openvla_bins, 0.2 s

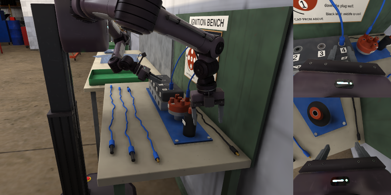R 232 87 754, 15 91 38, 99 -11 -12, 82. L 72 -94 1116, 88 46 8, -11 36 -93, 32. Base. Camera 487, 0 -93 -37

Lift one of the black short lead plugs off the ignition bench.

149 148 125 108 108 131 191 128 128 128 128 128 128 73 128 128 128
